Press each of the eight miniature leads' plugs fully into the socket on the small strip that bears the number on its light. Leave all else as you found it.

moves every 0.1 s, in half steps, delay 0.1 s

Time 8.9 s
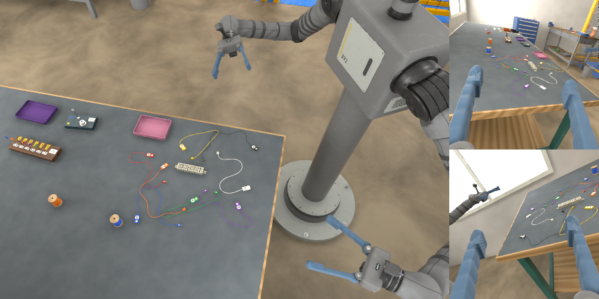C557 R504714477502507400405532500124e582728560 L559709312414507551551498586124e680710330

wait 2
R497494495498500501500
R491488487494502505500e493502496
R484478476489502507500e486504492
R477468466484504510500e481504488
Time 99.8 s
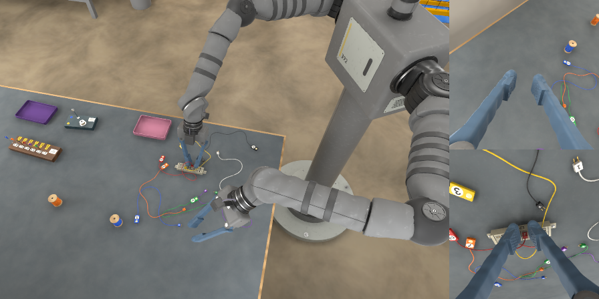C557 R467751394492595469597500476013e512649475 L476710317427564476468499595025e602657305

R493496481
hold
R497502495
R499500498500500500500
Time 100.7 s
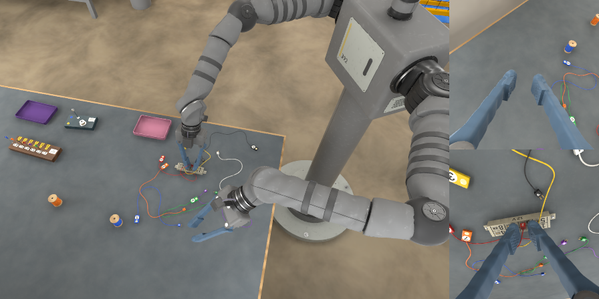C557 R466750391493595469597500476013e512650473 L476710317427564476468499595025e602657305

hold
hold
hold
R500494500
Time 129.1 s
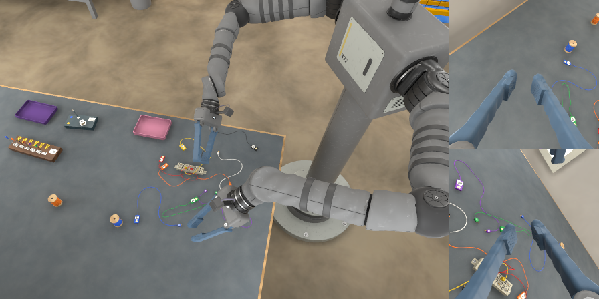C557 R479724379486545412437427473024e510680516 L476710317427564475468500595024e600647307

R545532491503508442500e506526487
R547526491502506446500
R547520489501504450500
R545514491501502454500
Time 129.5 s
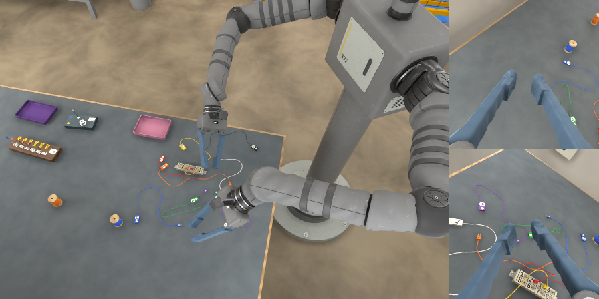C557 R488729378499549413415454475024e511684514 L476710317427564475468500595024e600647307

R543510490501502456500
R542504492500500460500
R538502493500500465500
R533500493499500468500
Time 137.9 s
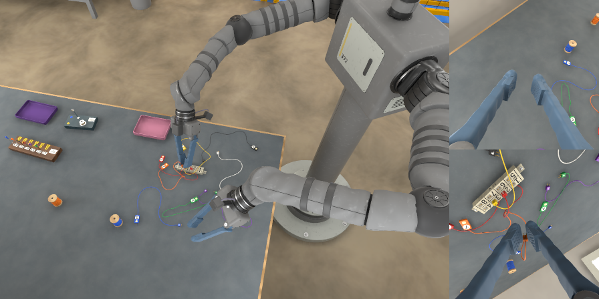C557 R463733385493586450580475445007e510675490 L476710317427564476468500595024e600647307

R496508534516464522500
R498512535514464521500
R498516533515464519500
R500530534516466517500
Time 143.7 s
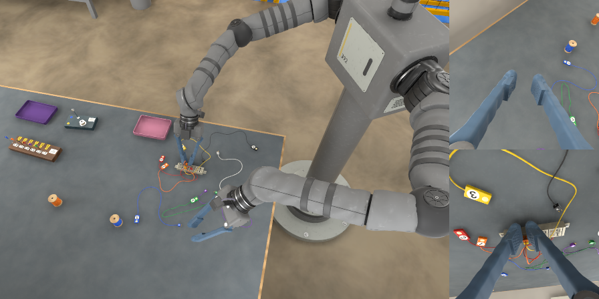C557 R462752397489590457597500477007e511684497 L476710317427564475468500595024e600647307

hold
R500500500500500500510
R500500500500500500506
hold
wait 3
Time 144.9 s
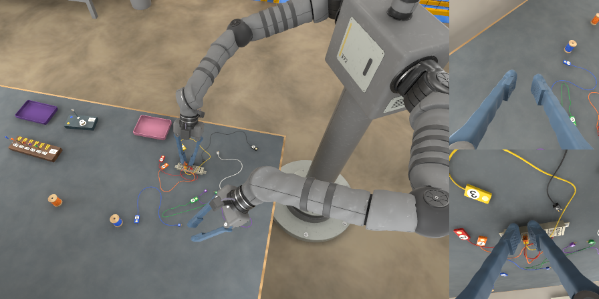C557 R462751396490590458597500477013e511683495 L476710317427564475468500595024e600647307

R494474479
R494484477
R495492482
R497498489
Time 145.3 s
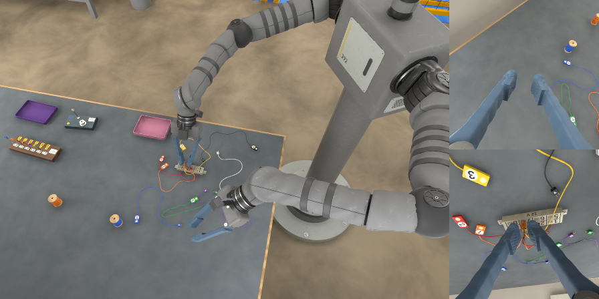C557 R461747393490590458597500477013e511681491 L476710317427564475468500595024e600647307

hold
R498502499
hold
hold
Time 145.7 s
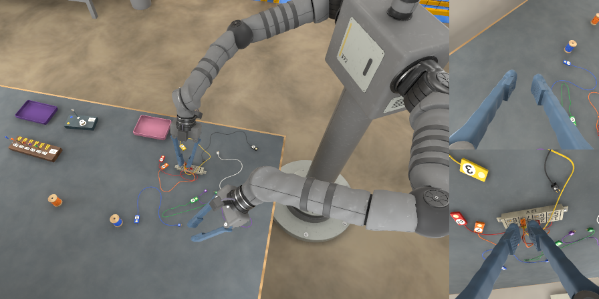C557 R461747392490590458597500477013e511681490 L476710317427564476468500595024e600647307

hold
R501500498500500500495
hold
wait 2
R500502500
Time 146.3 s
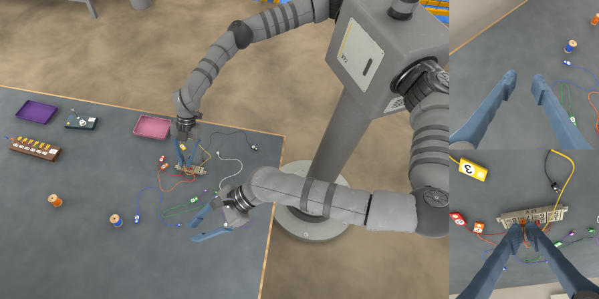C557 R461747392490590458597500477006e511681490 L476710317427564476468500595024e600647307

R500504500
R500506500
R500510500
R500514500
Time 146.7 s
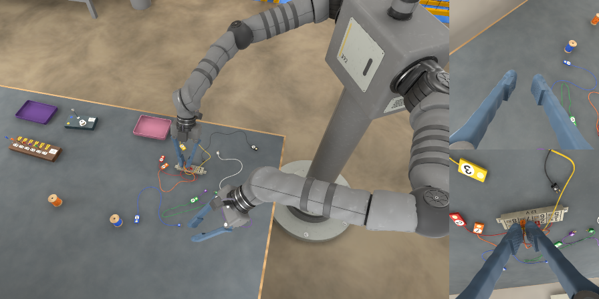C557 R461748392490590458597500477005e511681490 L476710317427564476468500595024e600647307

R500518500
R502520501500500500497
R502516501
R502516501
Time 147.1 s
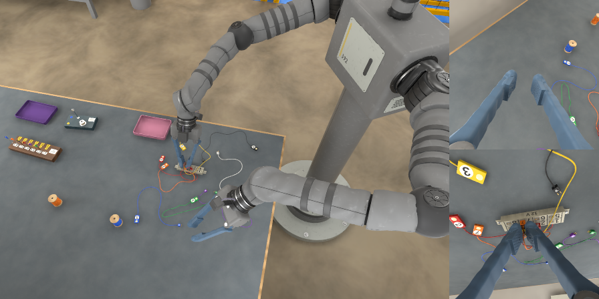C557 R461749392490590457597500477005e512682490 L476710317427564475468500595024e600647307

hold
hold
R502516501
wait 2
R500506500501500498507
R500498500
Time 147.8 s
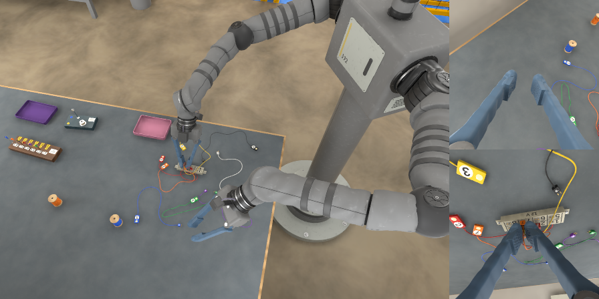C557 R461749392490590457597500477004e512682490 L476710317427564475468500595024e600647307

R500492500
R500486500
hold
hold
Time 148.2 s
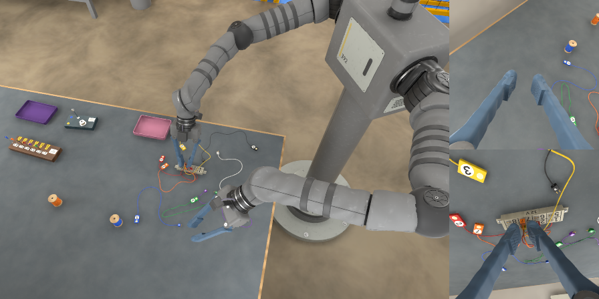C557 R461747392490590458597499477013e511681490 L476710317427564476468500595024e600647307

hold
hold
hold
hold
R500500500500500500523
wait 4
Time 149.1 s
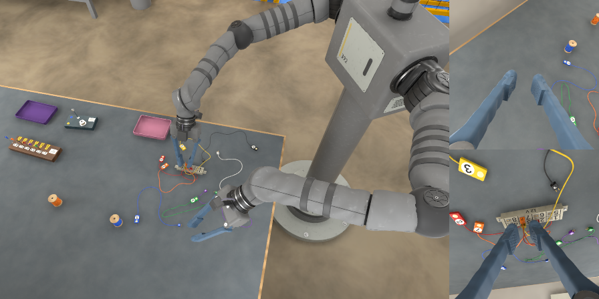C557 R461747392490590457597499477036e511681490 L476710317427564476468500595024e600647307

R500500500
hold
hold
R502490507499498502500
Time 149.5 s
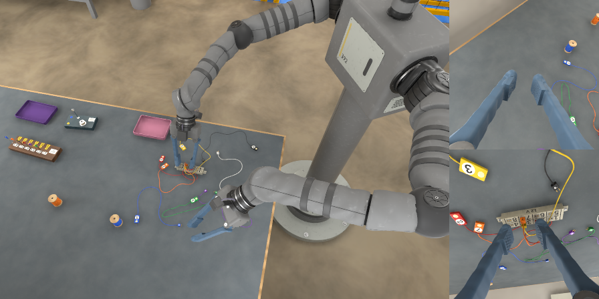C557 R461747392490590457597499477036e511681490 L476710317427564476468500595024e600647307

R504472520
R512448535501498502500
R523424549501498502500
R533424542505488512500
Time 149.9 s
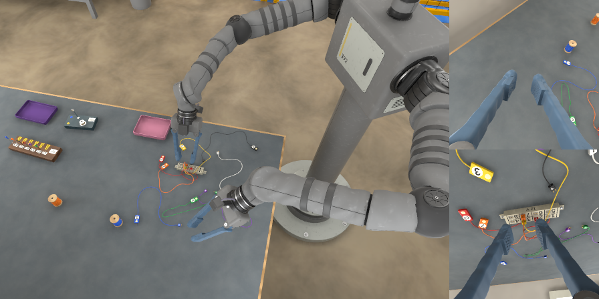C557 R463739397489590458597501478036e509678499 L476710317427564476468500595024e600647307

R537442517512470531500e490460541
R537470488520456546500
R535488467528448552500
R534496458535446550500
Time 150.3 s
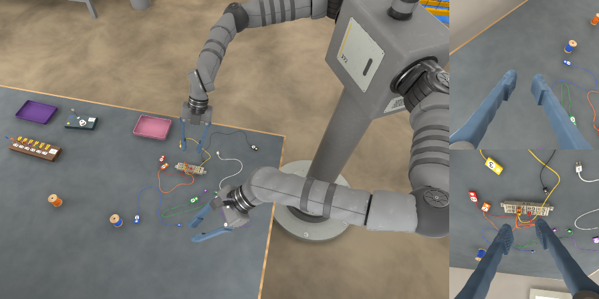C557 R469731397476590463596526502036e508672502 L476710317427564476468500595024e600647307

R534500450540448546500
R535504446546448541500
R536506444551448539500
R536508442555448531500
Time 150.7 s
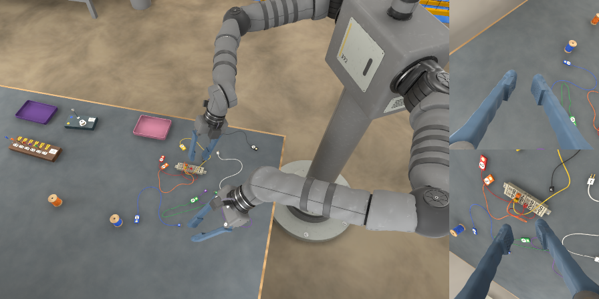C557 R476732388462589477579545542036e509667486 L476710317427564475468500595024e600647307

R536510442557450526500
R537512440559450518500
R537518440562450510500
R536528442561452504500
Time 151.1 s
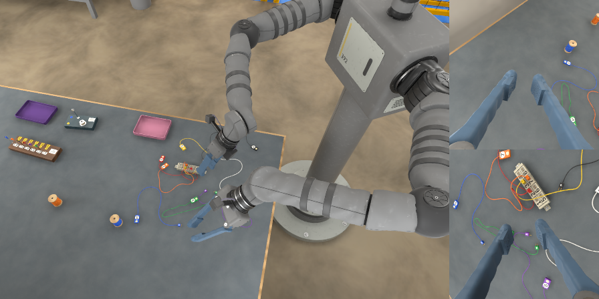C557 R482734377454589497554530579036e518665462 L476710317427564475468500595024e600647307

R533544447559456497500
R528556456550462494500
R519556472531476495500e583552421
R510544488e545554468
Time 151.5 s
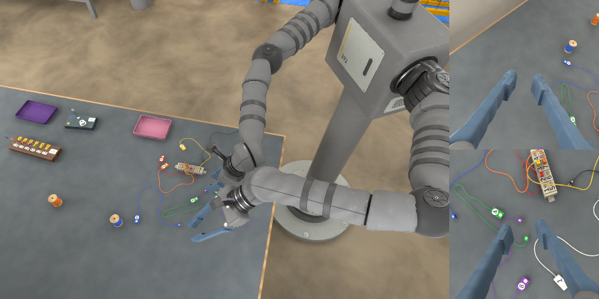C557 R487743369456588515533501595036e536671439 L476710317427564475468500595024e600647307

R502528501
hold
hold
hold
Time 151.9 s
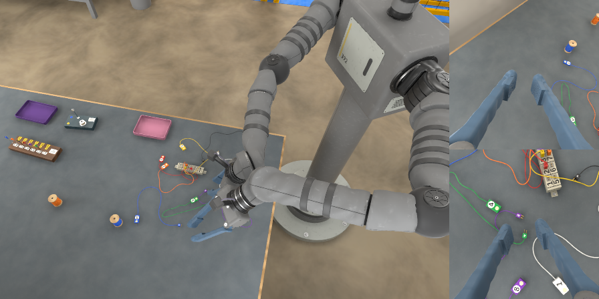C557 R488746369455588515532500595036e538676439 L476710317427564476468500595024e600647307

R499506498499496502484
R497514497500492500500
R497522497500490500500
R495528496500490500500
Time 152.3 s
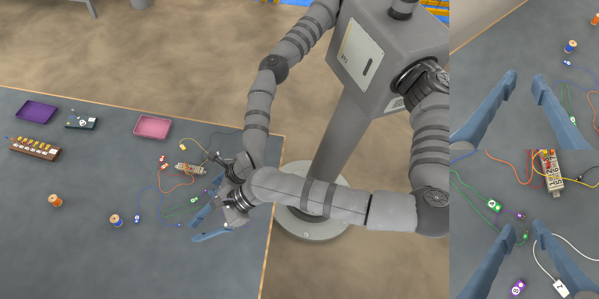C557 R487748368455588513528500596020e538677440 L476710317427564476468500595024e600647307

R497528497
R497526497
R498522499
R499518502
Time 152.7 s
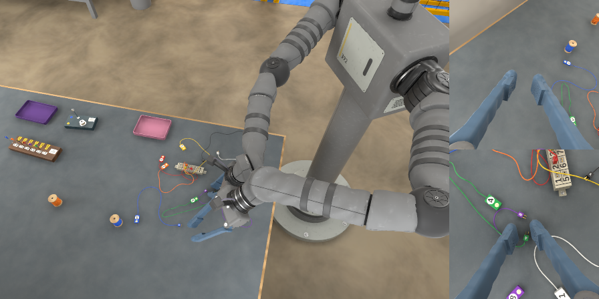C557 R487753368454588512525500597020e539679439 L476710317427564475468500595024e600647307

R501512502
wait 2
R501512502501500498490
R501512502501500498490
R501512502500500500490
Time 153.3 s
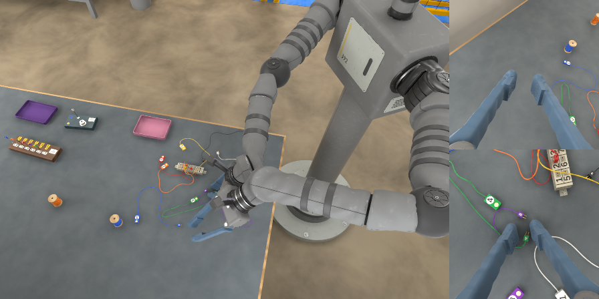C557 R487753368454588512525500597020e539679439 L476710317427564476468500595024e600647307

hold
hold
R500512500498500499497
hold
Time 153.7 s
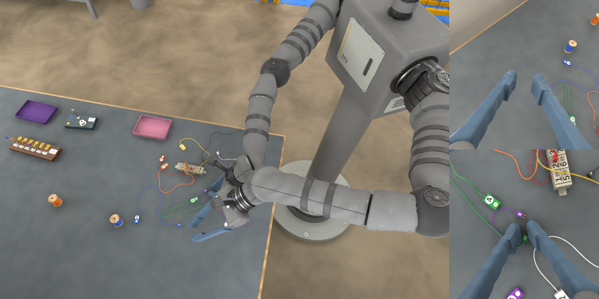C557 R487753368453588512525500597011e539680439 L476710317427564476468500595024e600647307

hold
hold
hold
hold
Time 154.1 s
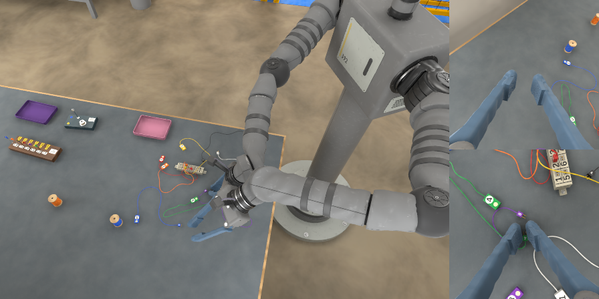C557 R487753368454588512525500597007e539680439 L476710317427564475468500595024e600647307

hold
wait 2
R498500499
R500492500501498498500
R502486507500490500500
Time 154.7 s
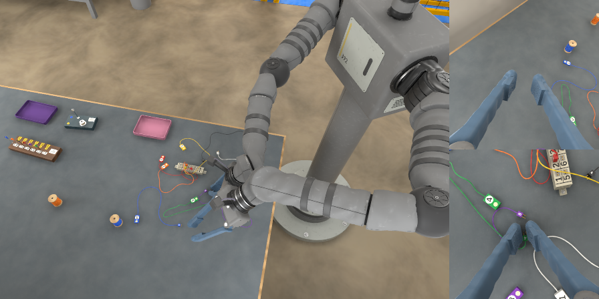C557 R487753368454588512525500597007e538680440 L476710317427564476468500595024e600647307

R507486519500478500500
R508492534500462500500
R510496543501450498500
R509498547501442498500
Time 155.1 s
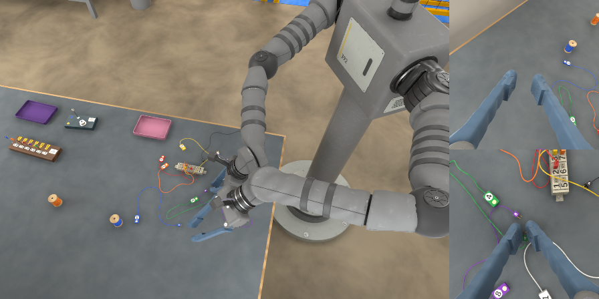C557 R488751373452588502504500600007e526680454 L476710317427564476468500595024e600647307

R503500545501440498500
R494502546500438500500
R489504545500440500500
R486506538501454498500
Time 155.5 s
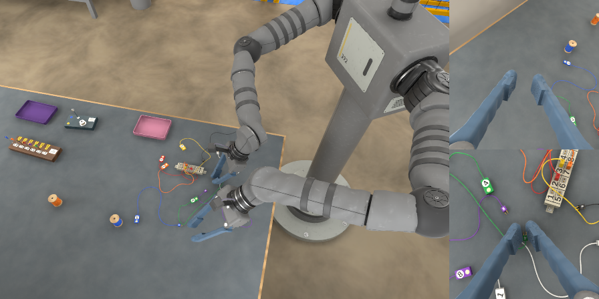C557 R488752381455588484467500594007e516681474 L476710317427564476468500595024e600647307

R488508526501470498500
R494510513501484498500
hold
hold
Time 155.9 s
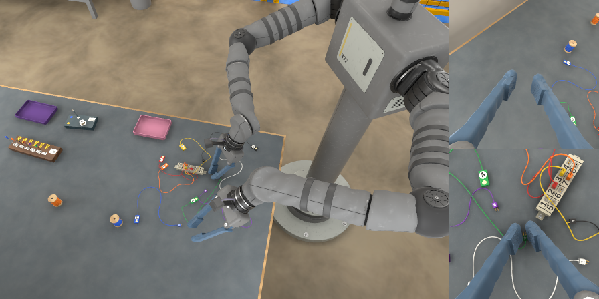C557 R486753385458588478454500589007e514682481 L476710317427564476468500595024e600647307

hold
R500500500500502500523
hold
hold
hold
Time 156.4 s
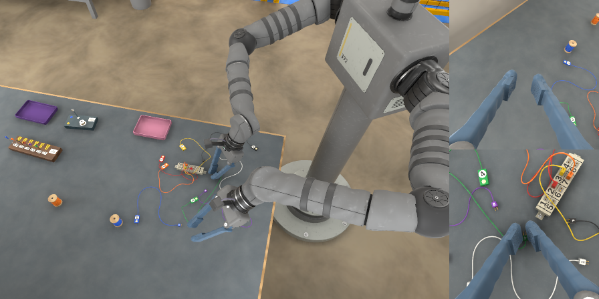C557 R486753385458588479454500589007e514682481 L476710317427564476468500595024e600647307

hold
hold
hold
R500502500
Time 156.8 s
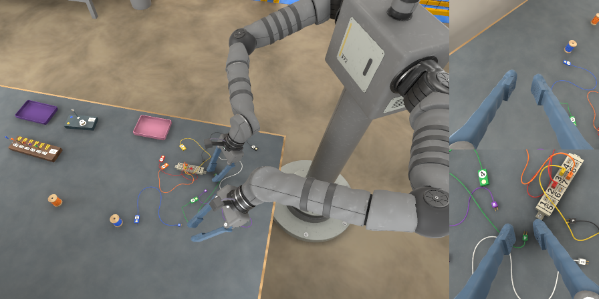C557 R486753385458588479454500589030e514682481 L476710317427564476468500595024e600647307

hold
hold
R500486500495502509494
R502470501490506518500
R502462501485514537500
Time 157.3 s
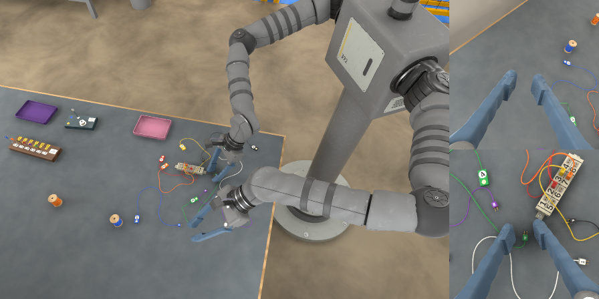C557 R486752384455587477455500589030e513682482 L476710317427564476468500595024e600647307

R503466503478520552500
R506476502474524563500
R508482500476524566500
R506490500481518557500
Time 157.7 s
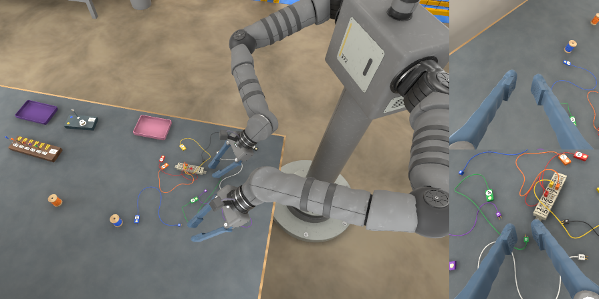C557 R487746385428565475466500594024e516688481 L476710317427564476468500595024e600647307

R507496498487512542500
R502500501492508525500
hold
R500500500
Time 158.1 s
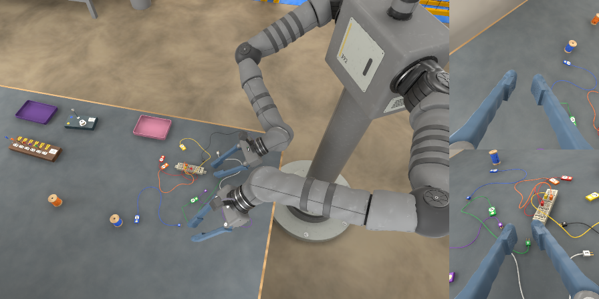C557 R488746385413544476474500596024e520695477 L476710317427564475468500595024e600647307

hold
hold
R500504500501500498491
R500510500501502498500
R498516501
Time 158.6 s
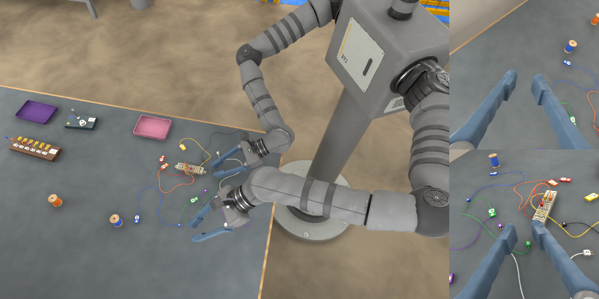C557 R488746385413544477474500597024e520695477 L476710317427564476468500595024e600647307

R500522500500502500500
R498524501
R500524500
R499520502
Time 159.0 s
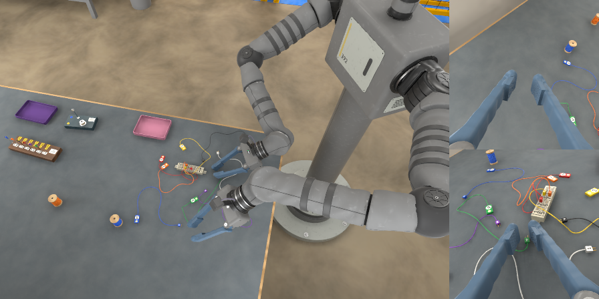C557 R488750385413544478475500597015e521697476 L476710317427564475468500595024e600647307

R501518502
hold
R499508502
hold
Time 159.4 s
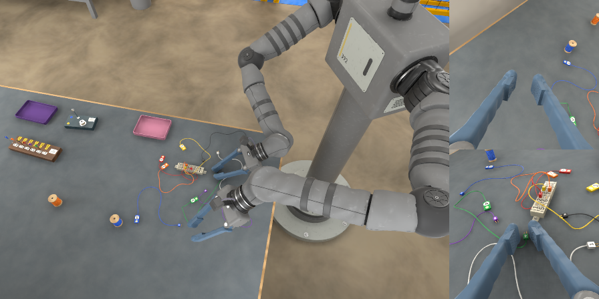C557 R488752385413543478475500597015e522698476 L476710317427564476468500595024e600647307

hold
R499508502501500498493
hold
hold
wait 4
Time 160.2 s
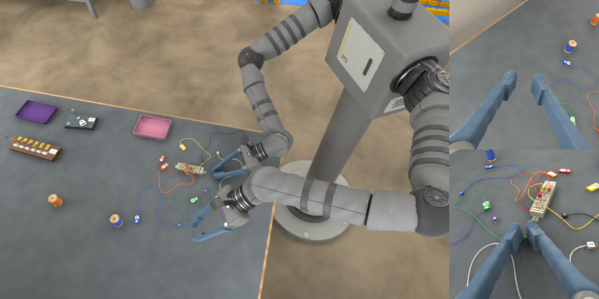C557 R488752385413544478475500597007e522698476 L476710317427564476468500595024e600647307

hold
R500484500
R497460497
R489422488498500499500
R481406480493502496500
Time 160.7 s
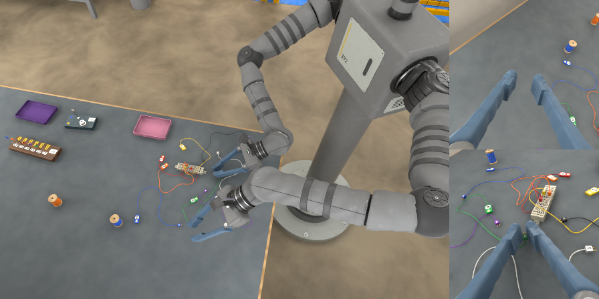C557 R487745385413544477475500597007e520696477 L476710317427564476468500595024e600647307

R473412473482504490500
R469430472472504483500
R466452473465506479500
R464464472463506476500e485474516
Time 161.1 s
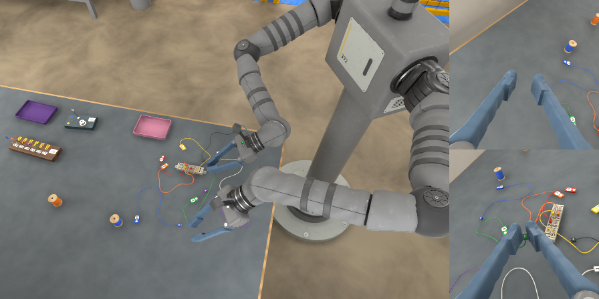C557 R482732380417548473479517596007e517690478 L476710317427564476468500595024e600647307

R466476475463508476500e487480515
R467482477464508474500
R468488480464508472500
R468492482464508472500
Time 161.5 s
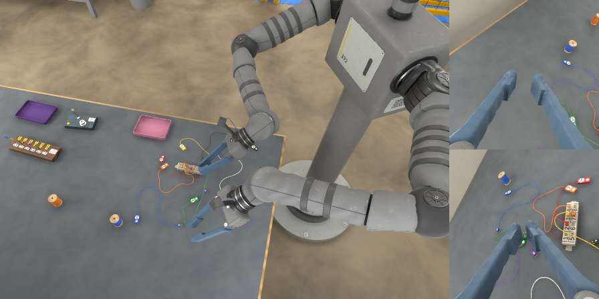C557 R476728375423554466489541590007e515687481 L476710317427564476468500595024e600647307

R469494484467510471500
R471496487467512471500
R471496491469512470500
R471498493469512470500
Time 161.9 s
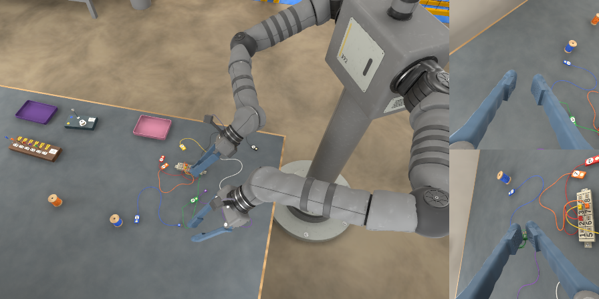C557 R470727373431560459505559580007e515687483 L476710317427564476468500595024e600647307

R472498496472512468500
R473500498473514467500
R475500501474516467500
R475500501474516467500
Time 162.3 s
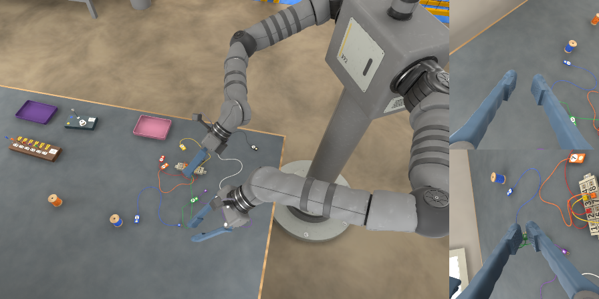C557 R465727372441566454525569568007e514688485 L476710317427564476468500595024e600647307

R476502503477518466500
R477502506479518464500
R479504508481518465500
R478504510481520465500
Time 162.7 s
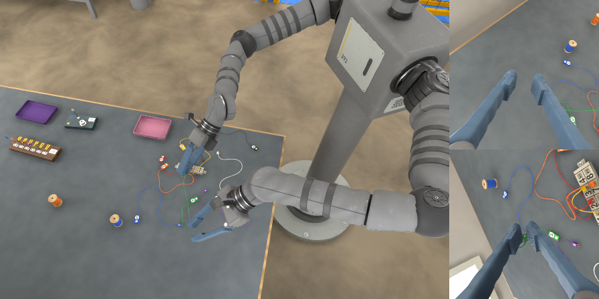C557 R461727373450572451547570554007e514688486 L476710317427564476468500595024e600647307

R479504513483522466500
R481504515484522464500
R485504516486522464500
R484504518488524465500
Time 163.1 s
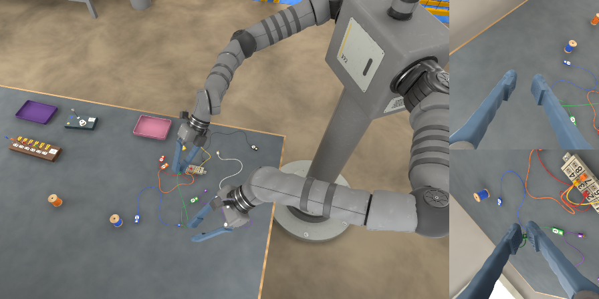C557 R457728376460577449569561539007e514687486 L476710317427564476468500595024e600647307

R488504519490524465500
R489506522492526464500
R490508526492526464500
R493508529494528465500
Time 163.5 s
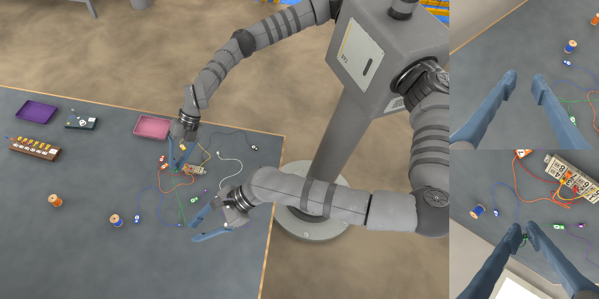C557 R455729380470582450586546523007e514686485 L476710317427564476468500595024e600647307

R495508532496528465500
R498510533498528466500
R502512536500530466500
R503514539502530467500
